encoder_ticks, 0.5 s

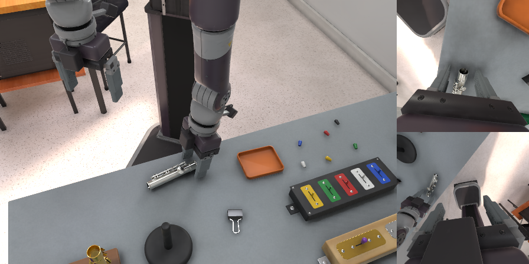R joints -30 32 35 84 0 29 30, 414 12 233, 0 0 -100, 0 -100 0, 94. L joints 11 71 26 93 -29 -18 -25, 378 216 17, 13 -12 -98, 67 74 -1, 56. Torso joints 867. Camera 846 376 691, -63 -20 -75, -31 95 1
1710,2409,2446,3005,2047,2381,2386,94,2169,2851,2344,3105,1723,1848,1764,56,867

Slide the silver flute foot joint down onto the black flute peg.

1711,2409,2446,3005,2047,2381,2386,94,2169,2853,2340,3106,1717,1850,1772,0,867
